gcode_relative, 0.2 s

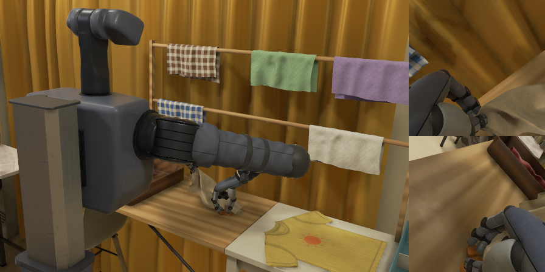R 502 -172 23, 1 0 -100, -15 99 0, 14, tips 15 32 125, 23 62 125, 6 60 124, -10 40 66, -21 39 59. L 572 -5 121, 27 -4 -96, -95 15 -27, 0, tips 18 -43 122, 17 -57 126, 5 -51 124, -10 -43 56, -22 -42 51. Base. Camera -715 -689 680, 86 43 -28, 46 -89 4

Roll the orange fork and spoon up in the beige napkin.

T1 G91 G1 X-7.1 Y0.2 Z-0.3 A0.0 B0.0 C0.0 S16.6
T2 G91 G1 X-11.1 Y1.8 Z0.0 A-0.3 B0.8 C-1.3 S0.0
